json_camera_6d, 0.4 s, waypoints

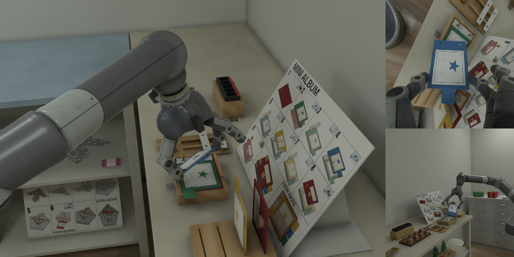R 11 63 1050, 25 70 66, 76 -57 31, 90, tips 0 -60 176, 30 99 173, 0 53 178, -30 101 174. Base. Camera 746, -3 -86 -52
{"arm": {"position": [0.011, 0.063, 1.050], "rotation": [-0.601, -0.424, 0.678, 0.758, -0.572, 0.314], "gripper": 0.090, "thumb": [0.000, -0.060, 0.176], "index": [0.030, 0.099, 0.173], "middle": [0.000, 0.053, 0.178], "ring": [-0.030, 0.101, 0.174]}, "base": [0.000, 0.000, 0.000]}

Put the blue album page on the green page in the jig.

{"arm": {"position": [0.020, 0.082, 1.074], "rotation": [-0.345, -0.740, 0.577, 0.937, -0.310, 0.162], "gripper": 0.075, "thumb": [0.000, -0.054, 0.176], "index": [0.030, 0.100, 0.173], "middle": [0.000, 0.046, 0.178], "ring": [-0.030, 0.100, 0.174]}, "base": [0.000, 0.000, 0.000]}
